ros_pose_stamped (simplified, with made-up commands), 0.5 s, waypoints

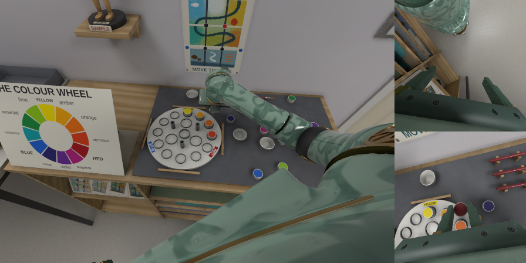R 495 -335 908, 40 -25 -88, -55 -83 -2, 30. L 223 275 705, 10 -2 -99, -16 99 -4, 110. Base. Head -30 55. Camera 107 -36 1428, 50 -29 -82, -50 -87 0
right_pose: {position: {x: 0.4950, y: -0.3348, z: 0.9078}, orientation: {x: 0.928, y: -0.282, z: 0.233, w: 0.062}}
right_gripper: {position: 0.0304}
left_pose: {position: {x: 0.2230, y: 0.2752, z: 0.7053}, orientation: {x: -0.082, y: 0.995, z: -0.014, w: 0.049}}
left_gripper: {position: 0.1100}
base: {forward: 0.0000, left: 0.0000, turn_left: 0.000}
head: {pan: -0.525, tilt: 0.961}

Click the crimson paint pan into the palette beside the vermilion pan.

right_pose: {position: {x: 0.4053, y: -0.2598, z: 0.9098}, orientation: {x: 0.936, y: -0.259, z: 0.231, w: 0.058}}
right_gripper: {position: 0.0013}
left_pose: {position: {x: 0.2229, y: 0.2753, z: 0.7054}, orientation: {x: -0.082, y: 0.995, z: -0.014, w: 0.049}}
base: {forward: -0.0001, left: 0.0000, turn_left: 0.000}
head: {pan: -0.523, tilt: 0.961}
